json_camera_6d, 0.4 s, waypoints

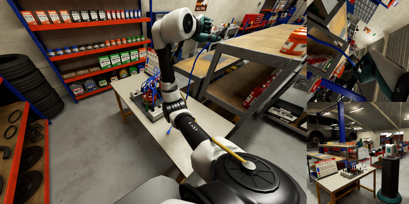R 249 -258 424, 98 8 18, -8 -67 74, 7, tips 16 32 123, 16 61 125, 7 46 62, -10 43 56, -22 42 51. Base. Head -30 42. Camera 725, 0 -74 -67
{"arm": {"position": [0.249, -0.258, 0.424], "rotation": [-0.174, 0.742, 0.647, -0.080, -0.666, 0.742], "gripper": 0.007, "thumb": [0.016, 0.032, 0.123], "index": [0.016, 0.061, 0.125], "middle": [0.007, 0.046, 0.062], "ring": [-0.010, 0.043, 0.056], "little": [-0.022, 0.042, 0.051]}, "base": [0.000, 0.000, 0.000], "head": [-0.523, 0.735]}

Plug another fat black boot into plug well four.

{"arm": {"position": [0.250, -0.259, 0.425], "rotation": [-0.174, 0.742, 0.647, -0.080, -0.666, 0.742], "gripper": 0.000, "thumb": [0.019, 0.071, 0.103], "index": [0.024, 0.021, 0.100], "middle": [0.007, 0.046, 0.062], "ring": [-0.010, 0.044, 0.055], "little": [-0.022, 0.042, 0.051]}, "base": [0.001, 0.002, -0.004], "head": [-0.522, 0.735]}
